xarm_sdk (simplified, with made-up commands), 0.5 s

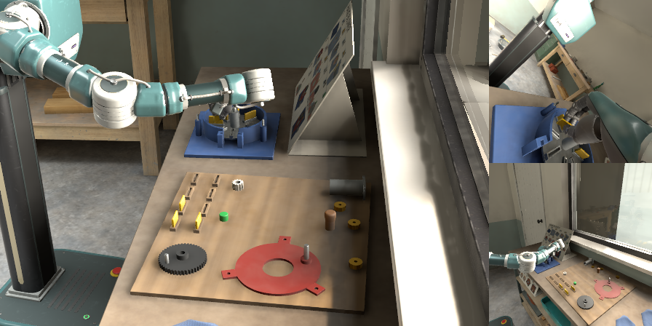R 524 4 78, -21 41 -89, -78 48 40, 0, tips 15 40 125, 24 55 125, 7 55 125, -10 43 56, -22 42 51. Base. Camera 1097 -1705 906, -25 84 -47, 96 27 -3
arm.set_servo_cartesian([524.0, 3.7, 77.9, 155.5, 12.7, -127.3])
arm.set_gripper_position(0)
arm.move_thumb(14.7, 40.4, 124.6)
arm.move_index(24.1, 55.3, 125.5)
arm.move_middle(6.5, 55.2, 125.3)
arm.move_ring(-10.2, 42.7, 56.0)
arm.move_little(-21.9, 41.9, 50.6)
base.move(0.0, 0.0, 0.0)

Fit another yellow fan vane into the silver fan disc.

arm.set_servo_cartesian([523.8, 6.1, 64.8, 155.9, 13.3, -126.4])
arm.move_thumb(15.3, 49.6, 121.6)
arm.move_index(23.2, 51.2, 124.1)
arm.move_middle(6.1, 50.5, 123.3)
arm.move_ring(-10.3, 43.0, 56.0)
arm.move_little(-21.4, 41.5, 50.7)
